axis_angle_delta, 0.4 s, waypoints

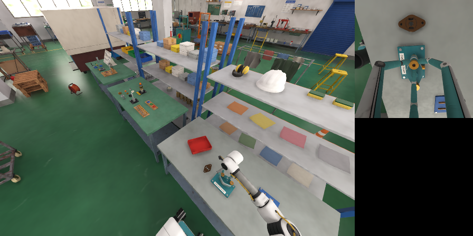R 550 46 966, 0 0 -100, 80 -60 -1, 22, tips 0 -18 199, 15 9 199, -15 9 199. Base. Camera 38 53 1986, 50 50 -71, 71 -71 0

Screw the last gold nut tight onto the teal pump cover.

position: 0.0 0.1 0.1; rotation: 0.00 0.00 -1.00 46.7; gripper: 0.8; thumb: 0.0 0.3 -0.1; index: -0.5 -0.3 -0.1; middle: 0.4 -0.3 -0.1
